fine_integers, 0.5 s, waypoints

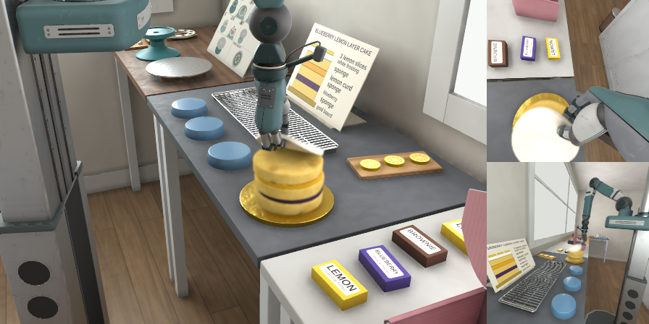R 409 -44 1036, 30 52 -80, -40 -69 -60, 8, tips 16 36 123, 21 59 125, 5 59 125. Camera 269 -979 1469, 6 89 -46, 100 -7 -1
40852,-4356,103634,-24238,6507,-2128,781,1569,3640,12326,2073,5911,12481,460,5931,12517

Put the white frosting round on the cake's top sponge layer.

40081,-5651,100297,-24241,6510,-2146,0,1612,3942,12220,2042,5601,12389,467,5781,12453
